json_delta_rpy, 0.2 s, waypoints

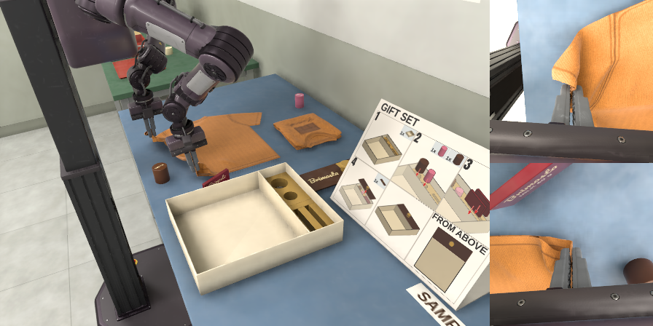R 209 -156 46, 10 0 -100, -99 2 -10, 3. L 134 113 64, -1 0 -100, 100 -1 -1, 3. Base. Camera 3 -1191 706, 28 79 -54, 92 -39 -9

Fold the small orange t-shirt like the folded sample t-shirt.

{"right": {"position": {"x": -0.2, "y": 0.2, "z": -0.6}, "rotation": {"roll": 0.0, "pitch": -0.1, "yaw": 0.0}, "grip": 0.01}, "left": {"position": {"x": -0.8, "y": -0.1, "z": -1.2}, "rotation": {"roll": -0.2, "pitch": 0.1, "yaw": -0.1}, "grip": 0.05}, "base": {"forward": -0.2, "left": -0.1, "turn_left": 0.0}}
